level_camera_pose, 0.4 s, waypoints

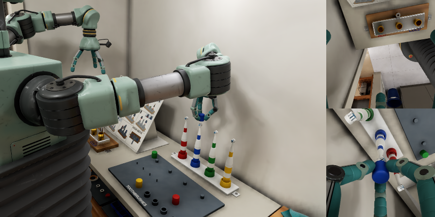R 176 357 932, 0 100 0, -92 0 40, 19, tips 0 -17 146, 15 8 146, -16 9 146. L -332 256 1212, 0 100 0, 85 0 -52, 142, tips 0 82 147, 71 -41 147, -71 -41 147. Base. Camera 593, 2 34 94, 100 -7 0
R544589483500600500408500540019t500500500i500500500m500500500 L417564553500600500585500448142t500500500i500500500m500500500 B500500500

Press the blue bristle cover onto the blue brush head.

R544591483499600501408498540003t500529481i465480468m536480468
